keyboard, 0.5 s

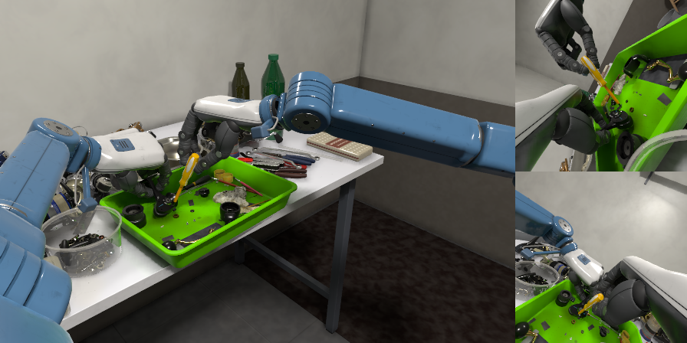R -128 344 744, -47 86 17, -71 -49 51, 0, tips 21 52 177, 33 80 178, 8 65 173, -14 61 80, -31 59 72. L -239 441 805, 1 84 54, -81 32 -48, 0, tips 24 -54 176, 25 -80 177, 9 -64 89, -14 -61 79, -31 -59 73. Camera 492, 0 44 90, 100 0 0

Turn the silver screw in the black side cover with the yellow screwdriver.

R> d5 f4 s4 k21 e46 j12 L> d1
